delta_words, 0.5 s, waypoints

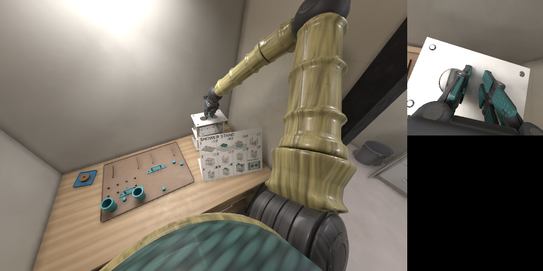R 36 564 818, -14 91 40, 95 0 32, 25. Base. Head -36 43. Camera 827, 0 68 73, 100 0 0

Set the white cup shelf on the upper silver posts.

R down 13 tipaway 0 close 13 B500500500 E501500
